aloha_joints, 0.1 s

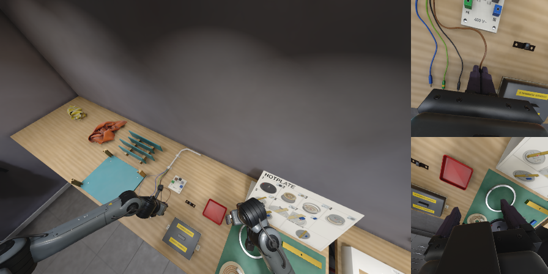R joints -21 7 -17 135 0 -113 19, 274 -167 212, 0 0 -100, 0 -100 0, 94. L joints 53 47 -97 98 -43 -30 -87, 407 201 64, 18 -13 -97, -57 -82 1, 7. Torso joints 725. Base. Camera 232 -10 917, 58 -8 -81, -14 -99 0
[0.925, 0.812, -1.686, 1.715, -0.754, -0.526, -1.525, 0.08, -0.367, 0.121, -0.303, 2.352, 0.000, -1.965, 0.326, 1.00, 0.725, 0.000, 0.000, 0.000]

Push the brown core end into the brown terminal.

[0.902, 0.861, -1.681, 1.733, -0.543, -0.507, -1.655, 0.00, -0.367, 0.121, -0.304, 2.351, 0.000, -1.965, 0.326, 1.00, 0.725, 0.000, 0.000, 0.000]
